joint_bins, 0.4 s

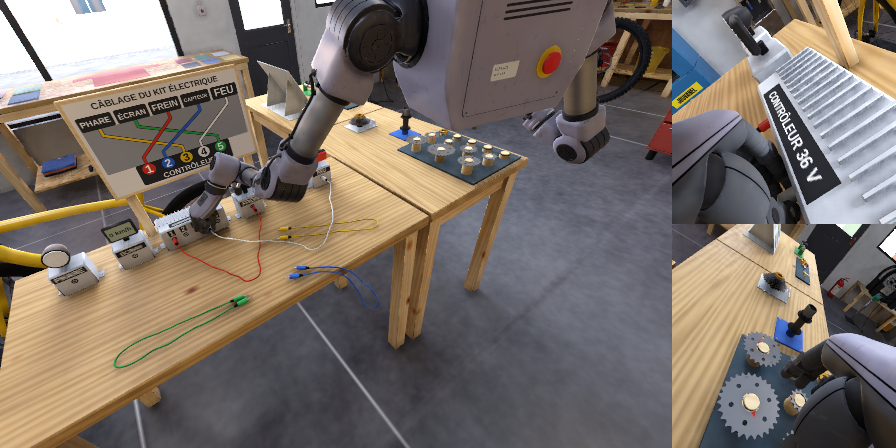R joints -12 26 134 18 -82 18, 396 -331 213, -1 2 -100, 100 0 -1, 96, tips 15 -12 123, 26 105 124, 5 106 125, -16 106 122, -40 102 103. L joints 13 28 60 -9 -79 101, 401 626 43, 2 0 -100, 28 -96 0, 4, tips 14 -38 123, 21 -59 125, 5 -57 126, -12 -43 56, -28 -40 51. Torso joints 618. Base. Camera -500 462 672, 74 -23 -63, -35 -94 -7

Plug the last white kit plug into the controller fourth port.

125 130 129 128 129 130 255 128 128 128 128 128 128 128 128 128 128 128 128 128 128 128 117 130 139 133 122 129 0 128 128 128 128 127 129 128 128 128 128 128 128 128 128 128 128 128 128 128
